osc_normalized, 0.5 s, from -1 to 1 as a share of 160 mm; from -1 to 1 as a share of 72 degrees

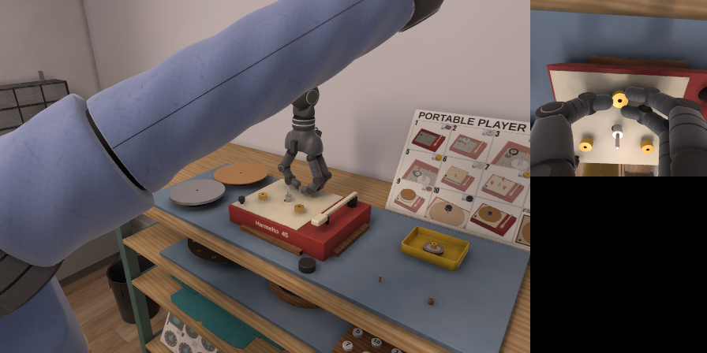R 801 -122 73, -1 0 -100, -2 -100 0, 13, tips 0 -20 158, 15 18 160, -15 14 160. Base. Camera 29 -657 506, 69 61 -39, 65 -76 -3

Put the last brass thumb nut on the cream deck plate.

[0.000, 0.000, 0.000, 0.000, 0.000, 0.000, 0.78, 0.000, -0.036, 0.009, 0.000, 0.059, 0.025, 0.000, 0.021, 0.004, 0.000, 0.000, 0.000]
